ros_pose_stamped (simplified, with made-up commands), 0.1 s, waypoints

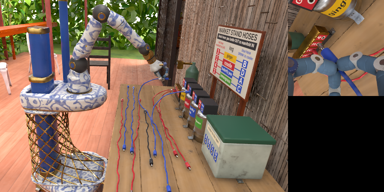R 609 72 199, 61 15 -78, -76 -17 -63, 3, tips 0 -8 129, 10 4 133, -10 3 133. Base. Camera 383 -1339 606, 7 93 -36, 100 -4 7
pose: {position: {x: 0.6095, y: 0.0719, z: 0.1990}, orientation: {x: -0.738, y: 0.588, z: -0.201, w: 0.263}}
gripper: {position: 0.0034}
thumb: {thumb_x: 0.0000, thumb_y: -0.0078, thumb_z: 0.1287}
index: {index_x: 0.0103, index_y: 0.0040, index_z: 0.1331}
middle: {middle_x: -0.0097, middle_y: 0.0031, middle_z: 0.1334}
base: {forward: 0.0000, left: 0.0000, turn_left: 0.000}

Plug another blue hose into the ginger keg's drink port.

pose: {position: {x: 0.6146, y: 0.0378, z: 0.2088}, orientation: {x: -0.709, y: 0.623, z: -0.216, w: 0.249}}
gripper: {position: 0.0000}
thumb: {thumb_x: 0.0000, thumb_y: -0.0052, thumb_z: 0.1280}
index: {index_x: -0.0025, index_y: -0.0012, index_z: 0.1235}
middle: {middle_x: 0.0026, middle_y: -0.0014, middle_z: 0.1236}
base: {forward: 0.0003, left: 0.0000, turn_left: 0.000}
